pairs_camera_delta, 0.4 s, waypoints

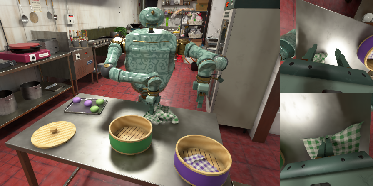R 74 118 1031, -2 91 42, 40 -38 83, 3. L 315 52 886, -1 91 42, -23 41 -88, 60. Base. Camera 554, 1 -91 -42

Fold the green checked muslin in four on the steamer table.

R: position x=+11 y=-44 z=-27 rotation rx=+0.3 ry=-0.7 rz=-0.6 grip=+1 | L: position x=+0 y=+0 z=+0 | base forward=+0 left=+0 turn_left=+0.0
